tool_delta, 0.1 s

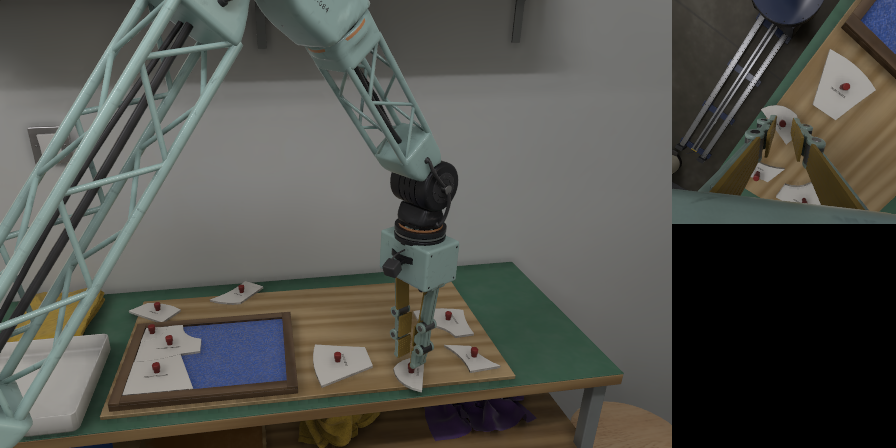R 137 622 857, -2 100 0, -60 -1 80, 30. Base. Camera 691, 0 39 92, 100 1 0

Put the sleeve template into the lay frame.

R496498502502498500500 B500500500
